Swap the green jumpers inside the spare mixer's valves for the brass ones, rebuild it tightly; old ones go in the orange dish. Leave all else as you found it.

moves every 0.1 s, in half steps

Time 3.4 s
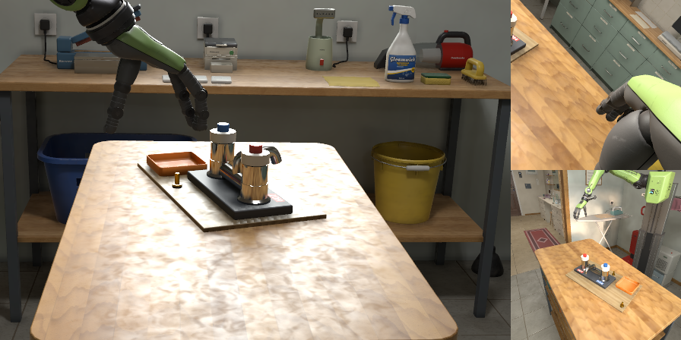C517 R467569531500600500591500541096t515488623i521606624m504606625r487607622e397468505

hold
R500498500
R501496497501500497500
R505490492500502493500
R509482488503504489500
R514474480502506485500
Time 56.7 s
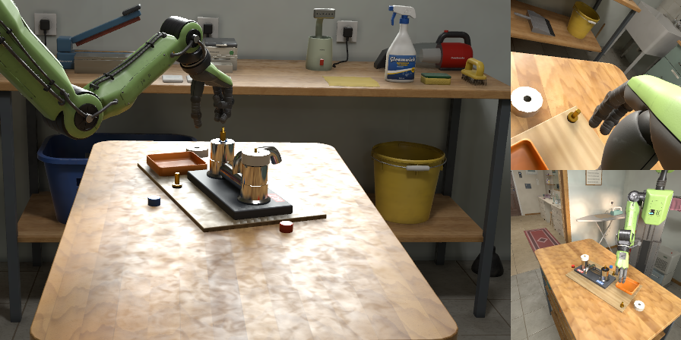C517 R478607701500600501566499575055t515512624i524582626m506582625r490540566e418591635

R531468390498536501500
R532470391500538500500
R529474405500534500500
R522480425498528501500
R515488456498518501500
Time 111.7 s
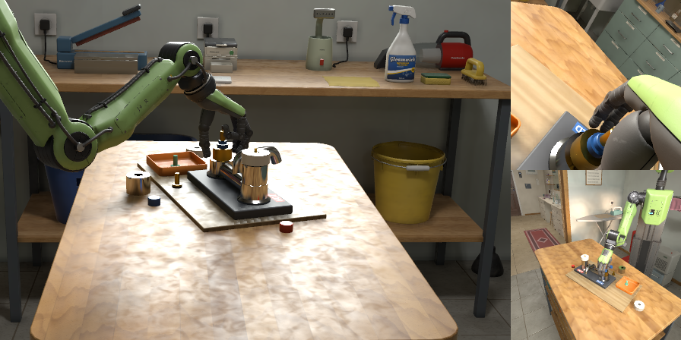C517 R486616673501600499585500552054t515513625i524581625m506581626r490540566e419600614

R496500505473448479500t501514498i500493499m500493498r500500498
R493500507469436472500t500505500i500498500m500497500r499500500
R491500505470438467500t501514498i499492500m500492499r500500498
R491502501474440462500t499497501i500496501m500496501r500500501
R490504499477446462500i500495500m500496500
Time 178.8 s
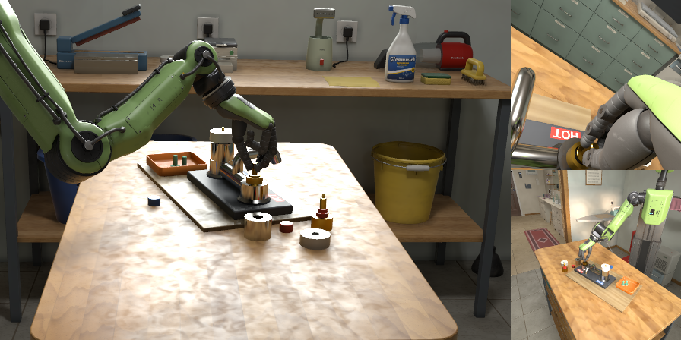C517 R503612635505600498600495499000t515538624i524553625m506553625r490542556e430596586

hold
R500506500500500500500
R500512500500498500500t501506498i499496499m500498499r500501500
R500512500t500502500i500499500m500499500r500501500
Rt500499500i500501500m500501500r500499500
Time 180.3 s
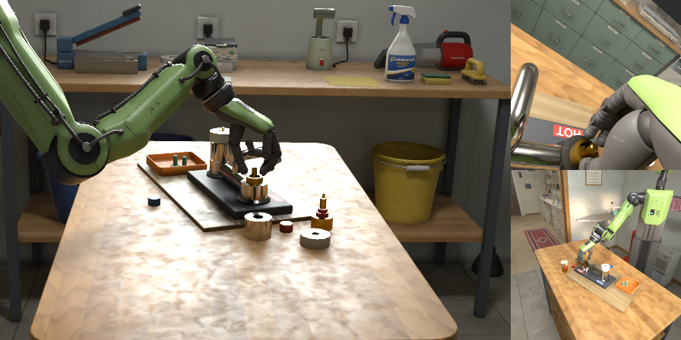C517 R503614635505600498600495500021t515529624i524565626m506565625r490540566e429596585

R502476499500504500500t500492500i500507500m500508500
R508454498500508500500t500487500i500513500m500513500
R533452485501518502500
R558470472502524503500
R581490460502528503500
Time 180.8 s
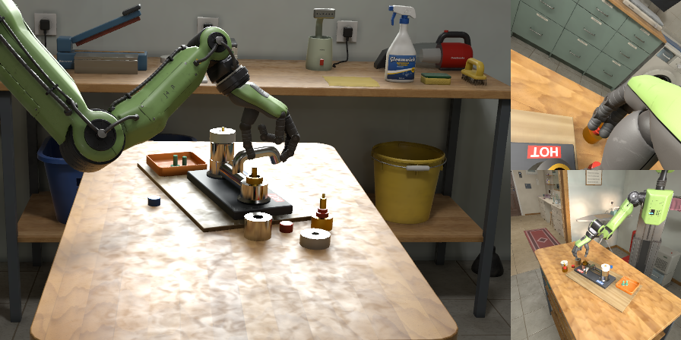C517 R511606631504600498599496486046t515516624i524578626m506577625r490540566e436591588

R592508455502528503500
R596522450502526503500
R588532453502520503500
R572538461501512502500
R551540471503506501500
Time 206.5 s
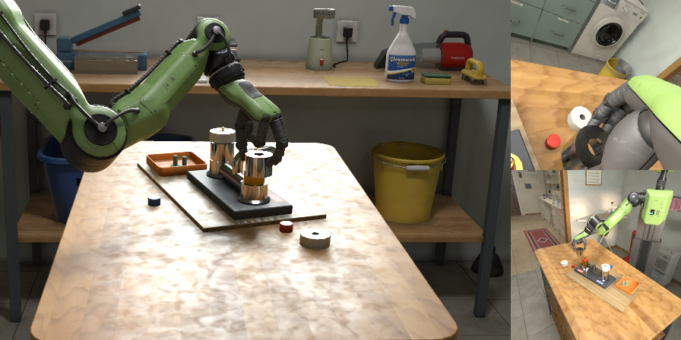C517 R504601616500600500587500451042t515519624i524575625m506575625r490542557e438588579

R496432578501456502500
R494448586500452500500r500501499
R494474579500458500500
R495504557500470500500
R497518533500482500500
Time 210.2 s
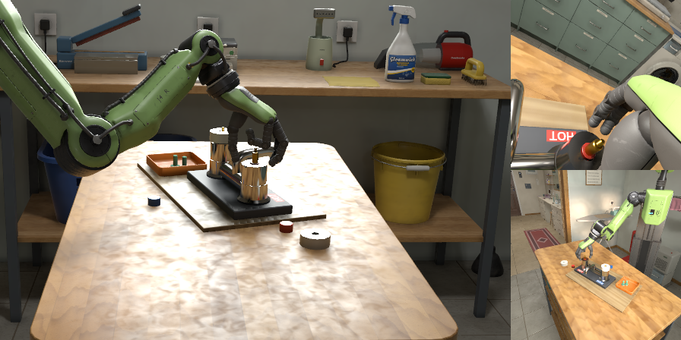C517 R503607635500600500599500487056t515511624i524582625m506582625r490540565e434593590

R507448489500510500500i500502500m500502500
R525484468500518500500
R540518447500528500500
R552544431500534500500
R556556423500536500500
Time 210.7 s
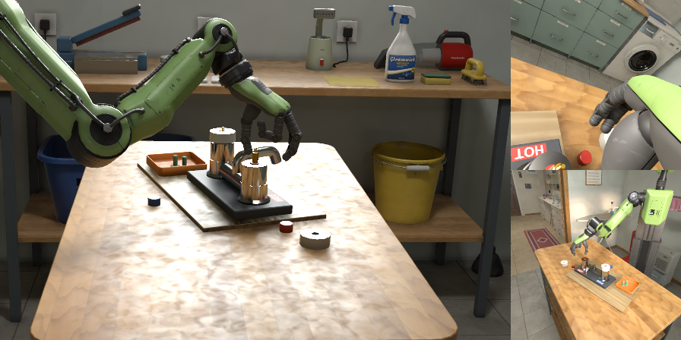C517 R510605625500600500595500468059t515510624i524584625m506584625r490540565e439589586

R557562421500534500500
R555562422499530498500
R555562422499526498500
R555562424499522498500
R547556436500516500500
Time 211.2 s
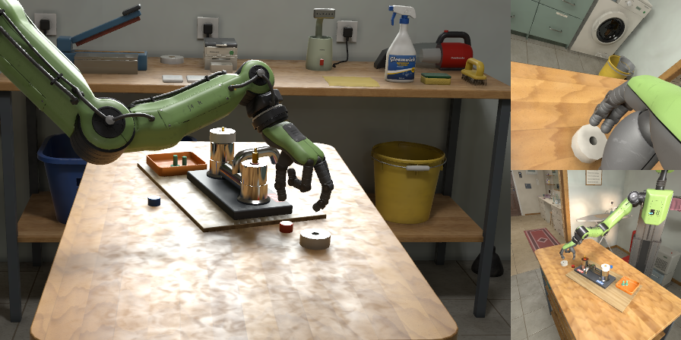C517 R525621605499600500583500445059t515510624i524584625m506584625r490540565e441585581

R536544448499510498500
R521522469
hold
R500500500500500500500
R498500501
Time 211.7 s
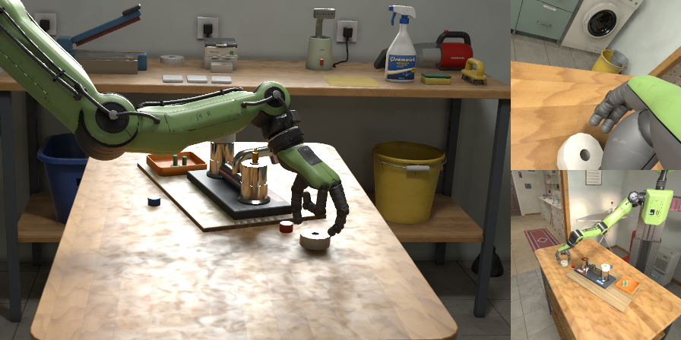C517 R530627598500600500581500441059t515510624i524584625m506584625r490540565e443583580

R498500501
R498502501
R498520501500496500500
R498536501500492500500t500505500i500496500m500496500
R498532501500492500500t500506500i500495500m500495500
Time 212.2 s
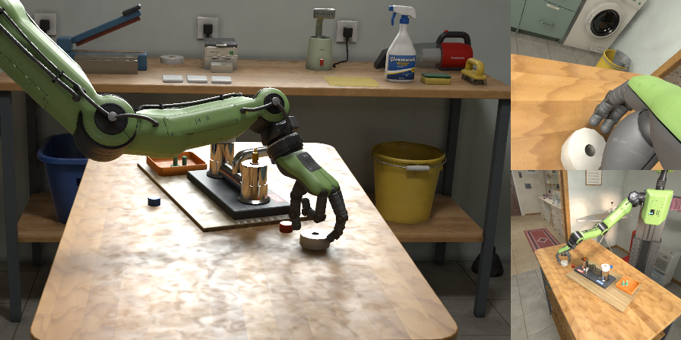C517 R530631598499600500582500443058t515511624i524583625m506584625r490540565e442584581

Ri500495500m500495500
Rt500504500i500495500m500495500
R500500500t500504500i500495500m500495500
Rt500499500i500499500m500495500
Rt501504500i499498500m500499500
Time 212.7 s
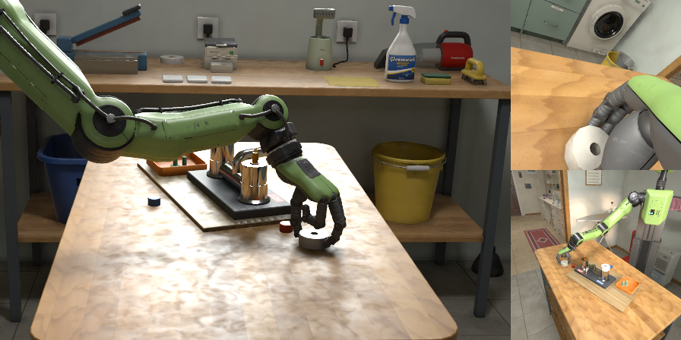C517 R530633598500600500583500444048t515514624i524577626m506576625r490540565e442585581

Rt501513498i499495499m500496499r500501498
Rt502522496i499490498m500493497r500500497
R498496501t501522495i499490498m500491497r500500497
R498474504500504500500t501522495i499488498m500489497r500500497
R494450509500508500500t501522496r500500497
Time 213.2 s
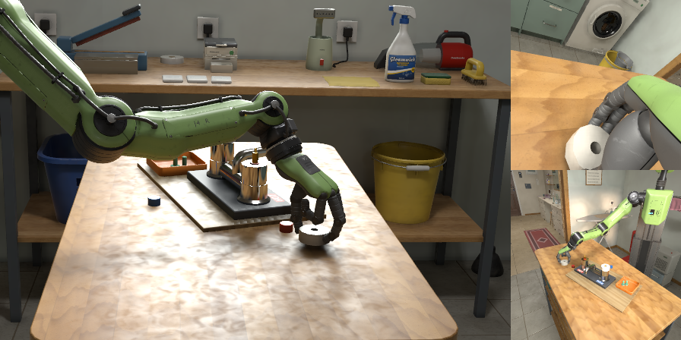C517 R530630599500600500582500443045t515517624i524577625m506577625r490540562e442584580

R482428525
R469418542500500500500r500501497
R461418552500492500500
R457422559500486500500
R453430564500480500500r500501498
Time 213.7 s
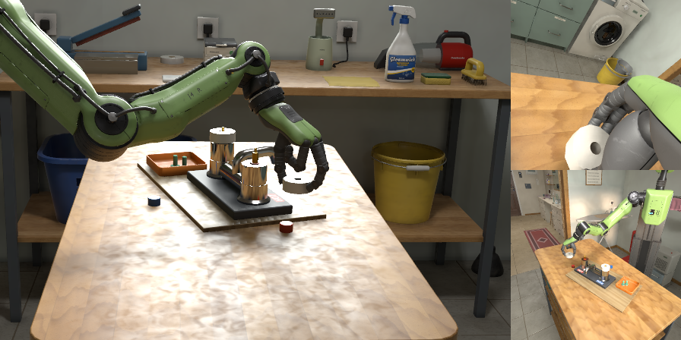C517 R521610611500600500585500447045t515517624i524577625m507576625r490541558e442584581

R452432567501476502500
R450440571501470502500
R447444575501466502500
R447458575501464502500r500501499
R450472571501464502500
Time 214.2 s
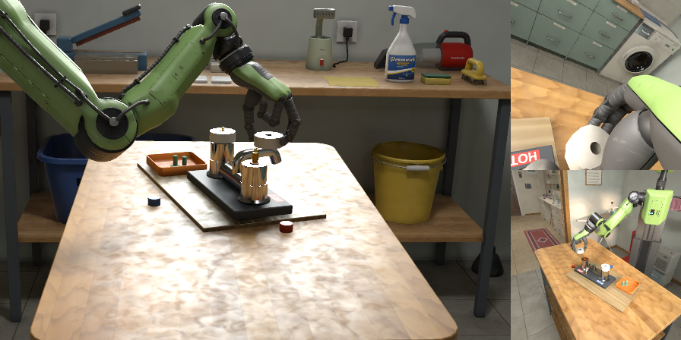C517 R507596629500600500596500473045t515517624i524577625m507576625r490543556e441587588

R461500555500470500500
R475520536500480500500
R489520516501490502500
R497510507
R499502503
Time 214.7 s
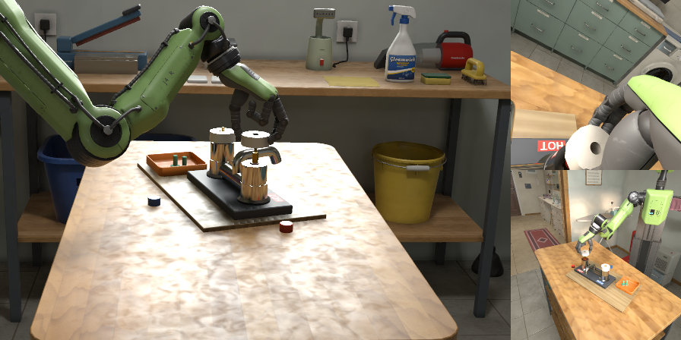C517 R503598635500600500599500486045t515517624i524577625m507576625r490543556e437590592

hold
R500500500
R500508500498498501500
R500518500498498504500
R498516501
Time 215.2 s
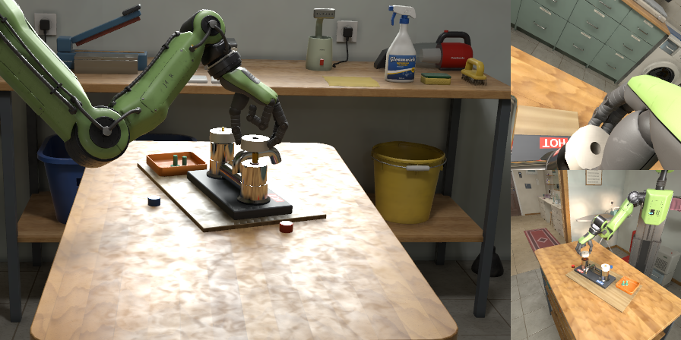C517 R503601635498600499599502486045t515517624i524577625m507576625r490543556e437591592

R498510501
R500510500
R500512500
hold
R498504501500498500500
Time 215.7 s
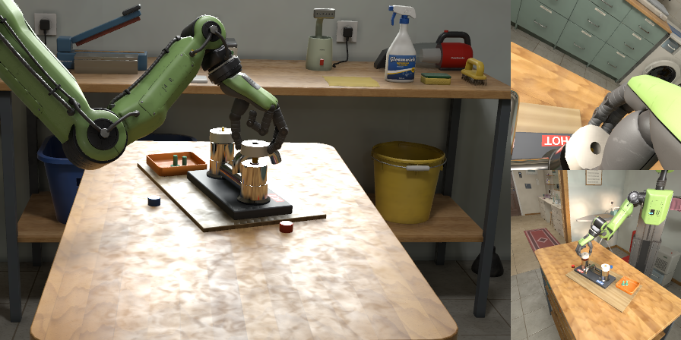C517 R503603635498600499599502487045t515517624i524577625m507577625r490543556e436592592

R498502501
hold
R498502501
R498512501
R498522501500498500500t502517497i500491499m499492498
R498520501t501506500i500497500m500497500
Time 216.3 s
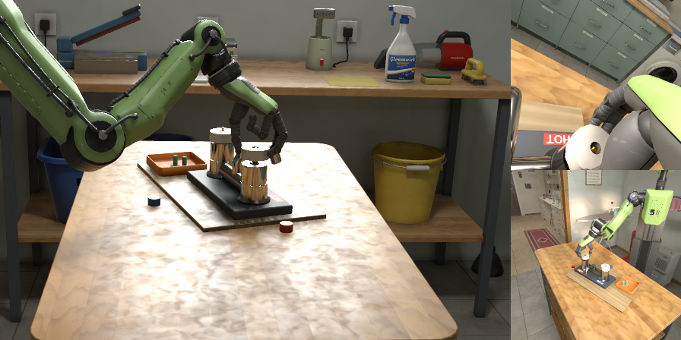C517 R503606635498600499599502488045t515517624i524577625m506577625r490543556e435592591

R498510501t500499500i500501500m500501500
Rt500498500i500502500m500502500
Rt500497500i500503500m500503500
Rt500496500i500504500m500504500
Rt500494500i500506500m500506500r500498504
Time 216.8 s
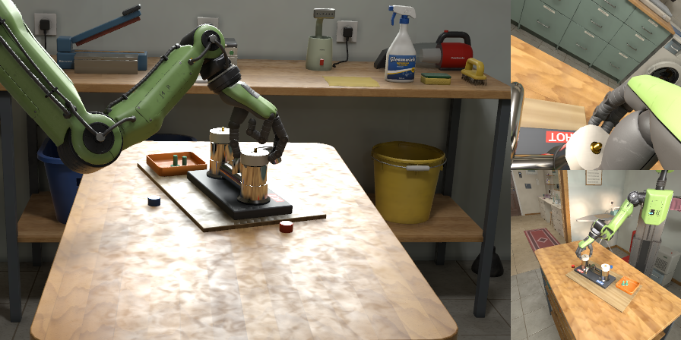C517 R503607635498600499599502488052t515514625i524581625m506581625r490543556e434593590

Ri500504500m500504500r500499505
Rr500499505
R500480500502502499500r500499506
R500452500501504497500
R499448498501504497500r500499504
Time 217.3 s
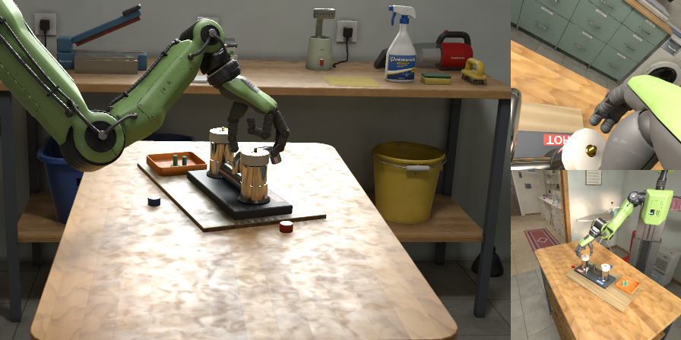C517 R503602635499600500599501487061t514509624i524585625m506584625r490541564e436592591

hold
R500494500
hold
hold
Ri499501500m500499500
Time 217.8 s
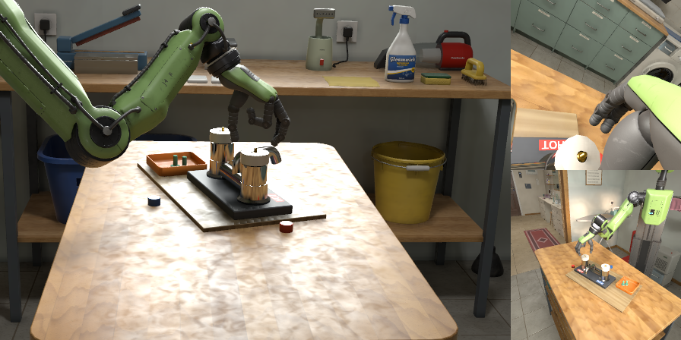C517 R503599635500600500599500486061t514509624i524585625m506584625r490540566e437591592

Rt500495501i497507501m499487496
Rt500487500i494515500m498470480
Rt501482499i494517499m499465462
Rt501484498i494513498m501474460
hold
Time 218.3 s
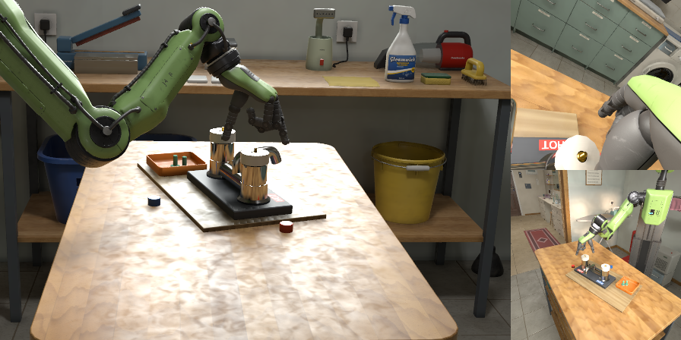C517 R503599635500600500599500486071t515489624i516605624m506545584r490540566e437591592

hold
Rm500499494
Rt500501500i500499500m500500495
R503490493502506499500t500509501i500491501
R511476484504516500500t500515502i500488501
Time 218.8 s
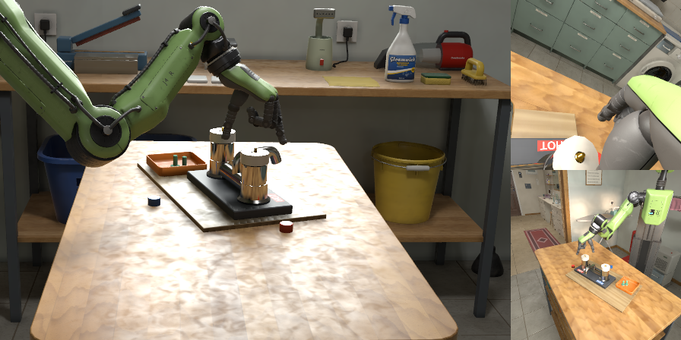C517 R503598634500600501599500483062t516493624i515595627m506543575r490540566e437590592

R522464470506528499500t500515501
R529460459508538498500t500513500
R532464450511544495500t500511500i500494499
R533478447511546495500t499512500i499491500
R532500450509542495500t500510500i500490500
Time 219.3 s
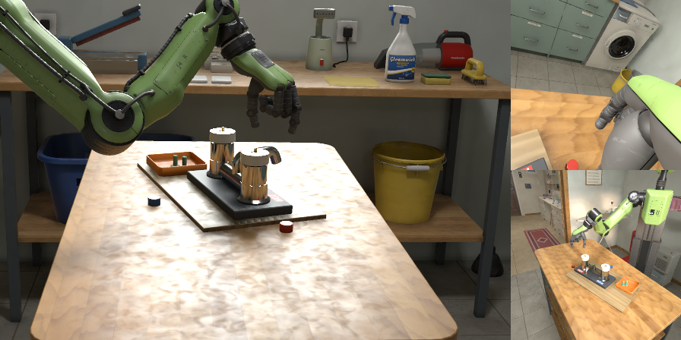C517 R511590623504600509586501449035t515513625i515584626m506544575r490540566e444584588

R528524454509534495500t500503500i500490500
R524546462506526494500t500502500i500496500
R519562470504518495500t500502500i500496500
R513570478504512495500
R509572485t500504499i500492499m500500499
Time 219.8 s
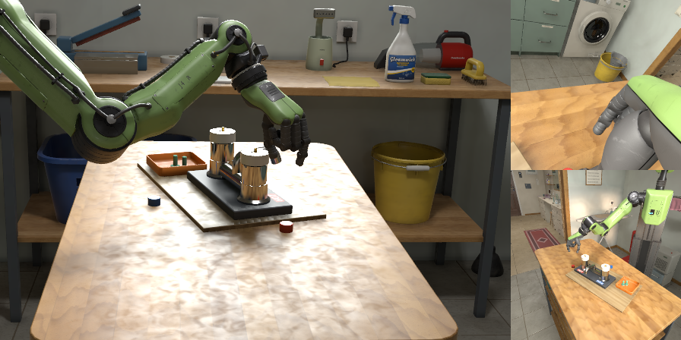C517 R517604615510599512575500434027t515518625i515576626m506543575r490540566e441585581

R505574490502500499500t500501500i500499500
R505574492502496499500
R501572495502492499500m500500501
R502568496502490499500
R501560497500490500500
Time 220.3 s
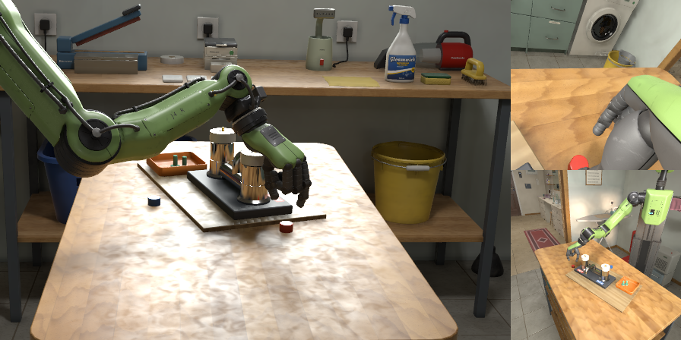C517 R518623614510599513579500438026t515518625i515575626m506543574r490540566e435590578

R500552500500490500500
R500534500
hold
hold
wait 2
R500502500500498500500t500502500i500498500
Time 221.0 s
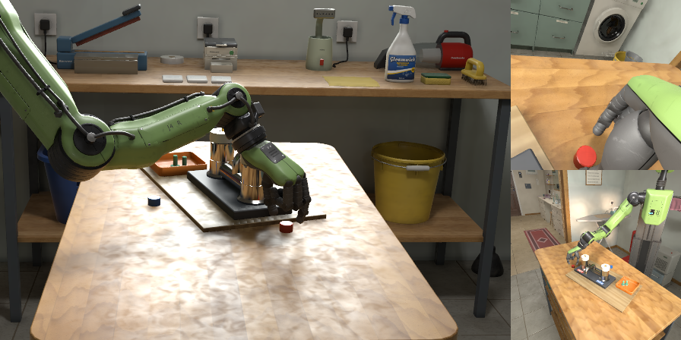C517 R518629613510599514581500441026t515518625i515575626m506543575r490540566e433592577

R498518501500494500500t500503499i500496499
R498534501500492500500t500508499i500492499m500500498r500500499
R498528501t500505500i500494500m500501500r500500501
R499512498
Rt500502500i500496500m500500501r500500501
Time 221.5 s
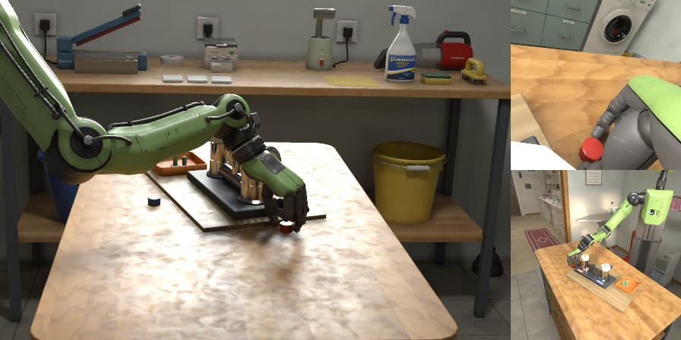C517 R518634614509599514583500444017t515525624i515569626m506544574r490540566e432593577

R500500500t500504500i500495500
Ri500495500
Rt500504500i500495500
Rt500501500i500498499
Rt500505499i500494498m500500499r500500499
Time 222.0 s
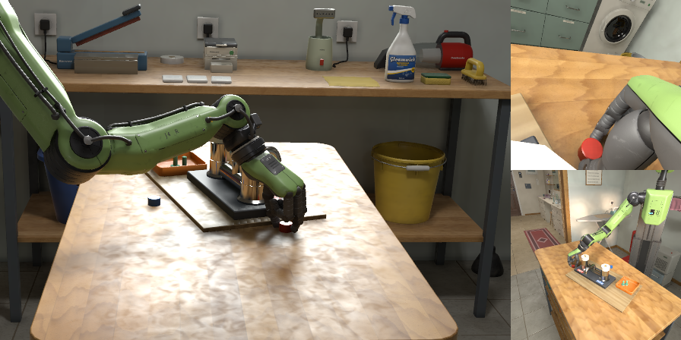C517 R518634614509599514583500444011t515527625i515564626m506543574r490540567e432593577

R500496500t500509498i501491497m500500497r500500497
R498476501500504500500
R498452501500510500500m500500497r500500497
R498428504500512500500t501507498i501494498m500500497r500500497
R495412508500512500500i501494499m500500497r500500497
